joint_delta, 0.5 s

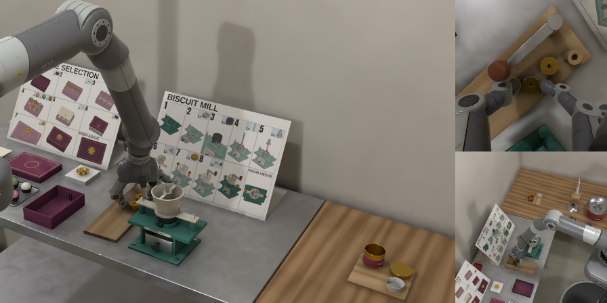R joints -9 75 3 78 23 24 2, 678 174 37, 12 24 -96, 90 -43 0, 30, tips 0 -28 176, 30 124 157, 0 25 178, -30 121 160. Torso joints 990. Base. Camera -401 -1051 1084, 68 56 -47, 66 -75 6

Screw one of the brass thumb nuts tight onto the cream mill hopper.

R500501500500501498500479t500507498i500495504m500488497r500501499
